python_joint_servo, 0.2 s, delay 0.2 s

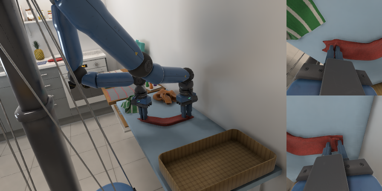R joints -24 33 40 0 -73 -72, 556 -7 16, -1 0 -100, 100 9 -1, 24. L joints -25 -9 97 0 -88 59, 346 93 16, 0 0 -100, 57 -82 0, 9. Torso joints 808. Base. Camera 84 -778 540, 27 87 -40, 93 -34 -11
right.servo_j([-0.414, 0.578, 0.693, 0.000, -1.279, -1.251])
right.gripper.move(0.024)
left.servo_j([-0.428, -0.165, 1.699, 0.002, -1.535, 1.038])
left.gripper.move(0.009)
torso.move(0.808)
base.move(0.000, 0.000, 0.000)

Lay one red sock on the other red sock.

right.servo_j([-0.405, 0.622, 0.632, 0.000, -1.261, -1.259])
right.gripper.move(0.031)
left.servo_j([-0.408, -0.197, 1.743, 0.002, -1.547, 1.018])
left.gripper.move(0.031)
